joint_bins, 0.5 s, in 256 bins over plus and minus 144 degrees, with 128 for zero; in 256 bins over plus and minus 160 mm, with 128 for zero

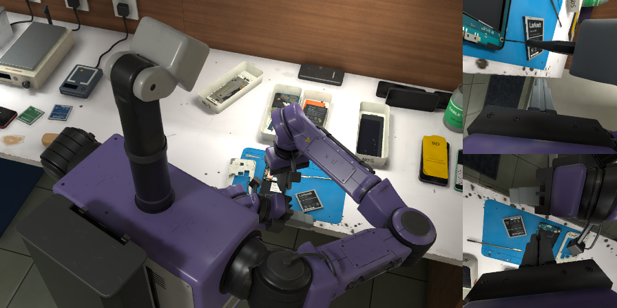R joints 76 31 101 111 39 121 165, 422 -54 91, 0 0 -100, -79 62 0, 7. L joints 14 15 118 118 -17 60 92, 396 -141 34, 57 -67 -47, 23 -41 88, 0. Torso joints 613. Base. Camera -346 -445 1165, 54 39 -75, 58 -81 0

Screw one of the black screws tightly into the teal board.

132 128 125 128 132 125 109 0 128 128 128 128 128 128 128 1 128 128 128 128
